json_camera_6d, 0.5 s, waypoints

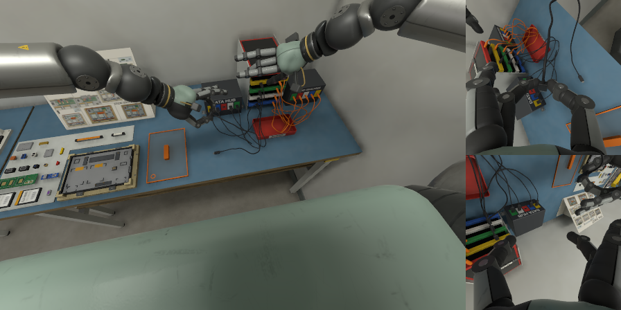R 86 -245 525, -65 9 76, -75 7 -65, 85, tips 0 -56 145, 23 101 130, 0 47 146, -23 102 129. L -72 -135 544, 64 9 76, -38 90 21, 8, tips 0 14 143, 23 -78 145, 0 -12 146, -23 -84 143. Base. Camera 660, 0 -48 -88
{"right": {"position": [0.086, -0.245, 0.525], "rotation": [0.107, 0.994, -0.024, -0.753, 0.065, -0.654], "gripper": 0.085, "thumb": [0.000, -0.056, 0.145], "index": [0.023, 0.101, 0.130], "middle": [0.000, 0.047, 0.146], "ring": [-0.023, 0.102, 0.129]}, "left": {"position": [-0.072, -0.135, 0.544], "rotation": [0.667, 0.423, -0.613, -0.379, 0.901, 0.210], "gripper": 0.008, "thumb": [0.000, 0.014, 0.143], "index": [0.023, -0.078, 0.145], "middle": [0.000, -0.012, 0.146], "ring": [-0.023, -0.084, 0.143]}, "base": [0.000, 0.000, 0.000]}

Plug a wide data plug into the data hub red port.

{"right": {"position": [0.095, -0.214, 0.532], "rotation": [-0.196, 0.847, -0.494, -0.677, -0.482, -0.557], "gripper": 0.050, "thumb": [0.000, -0.041, 0.145], "index": [0.023, 0.102, 0.130], "middle": [0.000, 0.025, 0.147], "ring": [-0.023, 0.102, 0.130]}, "left": {"position": [-0.044, -0.154, 0.479], "rotation": [0.084, 0.962, -0.261, -0.771, 0.229, 0.594], "gripper": 0.000, "thumb": [0.000, -0.020, 0.121], "index": [0.023, -0.077, 0.145], "middle": [0.000, 0.040, 0.098], "ring": [-0.023, -0.088, 0.140]}, "base": [0.000, 0.000, 0.000]}
